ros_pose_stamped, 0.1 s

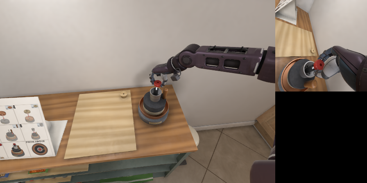R 540 -157 244, 0 0 -100, 70 72 0, 29, tips 12 17 104, 20 58 106, 5 60 105, -8 36 47, -18 35 42. Base. Camera 129 -13 664, 66 -8 -75, -13 -99 0
pose: {position: {x: 0.5395, y: -0.1566, z: 0.2443}, orientation: {x: 0.375, y: 0.927, z: 0.000, w: 0.001}}
gripper: {position: 0.0293}
thumb: {thumb_x: 0.0124, thumb_y: 0.0171, thumb_z: 0.1043}
index: {index_x: 0.0202, index_y: 0.0585, index_z: 0.1057}
middle: {middle_x: 0.0049, middle_y: 0.0596, middle_z: 0.1053}
ring: {ring_x: -0.0084, ring_y: 0.0359, ring_z: 0.0472}
little: {little_x: -0.0184, little_y: 0.0349, little_z: 0.0425}
base: {forward: 0.0000, left: 0.0000, turn_left: 0.000}

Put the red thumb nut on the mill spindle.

pose: {position: {x: 0.5388, y: -0.1546, z: 0.2367}, orientation: {x: 0.376, y: 0.927, z: 0.000, w: 0.001}}
gripper: {position: 0.0143}
thumb: {thumb_x: 0.0134, thumb_y: 0.0303, thumb_z: 0.1019}
index: {index_x: 0.0191, index_y: 0.0509, index_z: 0.1035}
middle: {middle_x: 0.0048, middle_y: 0.0541, middle_z: 0.1033}
ring: {ring_x: -0.0086, ring_y: 0.0353, ring_z: 0.0471}
little: {little_x: -0.0179, little_y: 0.0350, little_z: 0.0432}
base: {forward: -0.0001, left: 0.0000, turn_left: 0.000}
